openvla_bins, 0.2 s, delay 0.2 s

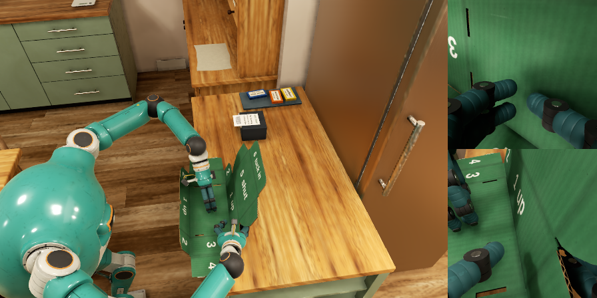R 28 258 1159, 3 -29 96, 100 6 -1, 32, tips 0 -25 146, 12 26 147, -12 24 147. L -47 215 1235, 22 96 16, -11 -14 99, 8, tips 0 12 144, 12 -13 147, -12 -13 147. Base. Camera 1898, -3 -71 -71

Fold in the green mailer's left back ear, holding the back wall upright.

126 131 128 127 141 85 62 128 128 128 128 127 128 128 128 128 128 128 128 128 128 128 60 128 128 128 128 128 128 128 128 128 128 128 128
